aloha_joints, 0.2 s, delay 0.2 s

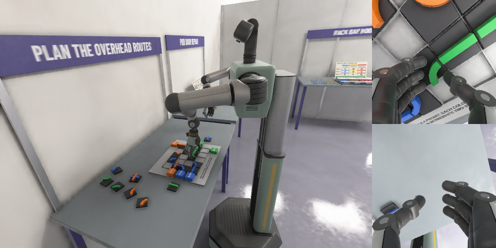R joints 99 98 -115 131 -82 -12 -110, 278 -458 963, -4 -4 -100, -62 -78 5, 26, tips 0 -23 145, 23 21 146, 0 21 146, -23 21 146. L joints 84 5 -119 106 -66 -15 -139, 371 5 861, 4 4 -100, -86 -51 -5, 29, tips 0 24 144, 23 -20 146, 0 -24 147, -23 -20 146. Torso joints 835. Base. Camera 253 1017 1550, 14 -90 -41, -99 -13 -6
[1.470, 0.090, -2.071, 1.854, -1.145, -0.270, -2.430, 0.23, 0.000, 0.024, 0.144, 0.023, -0.020, 0.146, 0.000, -0.024, 0.147, -0.023, -0.020, 0.146, 1.728, 1.716, -2.004, 2.278, -1.423, -0.214, -1.911, 0.21, 0.000, -0.023, 0.145, 0.023, 0.021, 0.146, 0.000, 0.021, 0.146, -0.023, 0.021, 0.146, 0.835, 0.000, 0.000, 0.000]

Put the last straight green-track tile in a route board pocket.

[1.526, 0.205, -2.051, 1.945, -1.170, -0.254, -2.372, 0.21, 0.000, 0.023, 0.145, 0.023, -0.021, 0.146, 0.000, -0.021, 0.147, -0.023, -0.021, 0.146, 1.729, 1.714, -2.004, 2.280, -1.425, -0.214, -1.907, 0.21, 0.000, -0.023, 0.145, 0.023, 0.021, 0.146, 0.000, 0.021, 0.147, -0.023, 0.021, 0.146, 0.835, 0.000, 0.000, 0.000]
